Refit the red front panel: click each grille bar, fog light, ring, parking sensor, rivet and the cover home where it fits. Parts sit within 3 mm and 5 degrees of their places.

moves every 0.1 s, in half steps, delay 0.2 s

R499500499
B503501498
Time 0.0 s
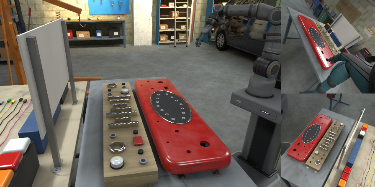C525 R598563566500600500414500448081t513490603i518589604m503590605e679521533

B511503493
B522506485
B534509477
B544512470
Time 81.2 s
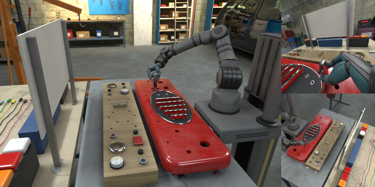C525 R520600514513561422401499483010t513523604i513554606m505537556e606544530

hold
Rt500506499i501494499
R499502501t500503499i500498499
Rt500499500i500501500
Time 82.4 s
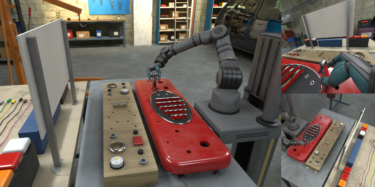C525 R520600514513561421401499483022t512515605i513562606m505537556e606544530

R492464538516514490500m500499504
R494468528523522484500
R495472518530528480500
R496474510532530478500
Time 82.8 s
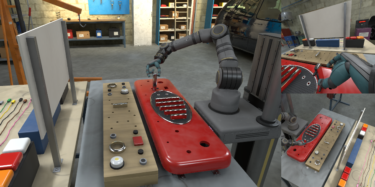C525 R519595520511564424401502487027t512512605i513567606m505537561e606543529

R496474504533530477500
R496476501533532477500
R497476500533532477500
R496476496533532477500
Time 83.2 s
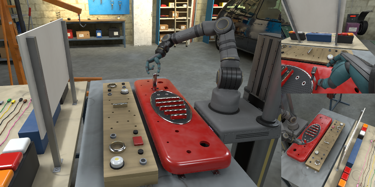C525 R518591522508576436402517507027t512512605i513567606m505537562e606531515

R496474493535530475500
R495476491535530475500
R495476489535530475500
R496478487533532477500
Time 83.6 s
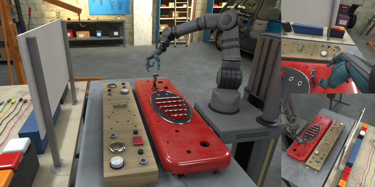C525 R518588522508585447407525526028t512512605i513567606m505537562e604525503

R496478484533532477500t500503500i500497500
R496480484533532477500t500505500i500495500
R496480482533530477500t500505500i500495500e482500432
R496482482533530477500t500502500e486502444
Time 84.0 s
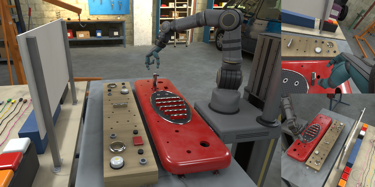C525 R518585520512592462417530546026t513513605i513566606m505537562e599521486

R495482480533530477500t500506499i500493499m500500499e486504456
R495484480533532477500t500501500i500497500m500500501e480506456
R493484479533532477500t500501500i499500500m500500501e470510451
R493486479533532477500i500502500e459516440
